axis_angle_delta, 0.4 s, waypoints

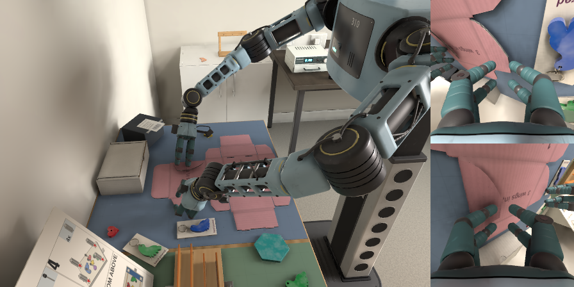R 582 -34 34, 19 63 -75, -16 78 61, 17, tips 19 -15 130, 19 18 131, -19 18 131, -19 -18 131. L 575 153 36, 40 -47 -79, 19 88 -43, 20, tips 18 18 131, 19 -18 131, -19 -18 131, -19 18 131. Base. Camera 507 770 690, -4 -81 -59, -100 6 -2

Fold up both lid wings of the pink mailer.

right position: 0.0 0.0 -0.6; rotation: 0.56 -0.78 0.27 0.7; gripper: 3.6; thumb: 0.0 -2.0 0.3; index: 0.0 0.0 0.0; middle: 0.0 0.0 0.0; ring: 0.0 0.0 0.0
left position: -0.1 -1.5 0.5; rotation: -0.91 0.07 -0.40 4.9; thumb: 0.0 0.0 0.0; index: 0.0 0.0 0.0; middle: 0.0 0.0 0.0; ring: 0.0 0.0 0.0
base: 0.0 0.0 0.0
